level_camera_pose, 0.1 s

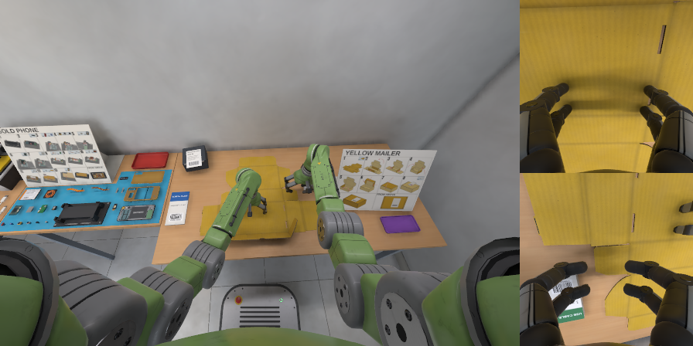R 173 803 467, -18 98 -1, -98 -18 -5, 47, tips 18 -31 131, 18 32 131, -18 32 131, -18 -31 131. L -42 842 385, 0 100 1, -100 0 0, 108, tips 18 62 147, 18 -62 147, -18 -62 147, -18 62 147. Base. Head 0 55. Camera 858, 0 82 57, 100 0 0
R543701367482598499402482495047t500500500i500500500m500500500r500500500 L490710346500600501400500500108t500500500i500500500m500500500r500500500 B500500500 E500500

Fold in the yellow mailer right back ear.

Rt500501499i500499500 L489714345500600500400500500093t500499500i500513503m500499499r500485503
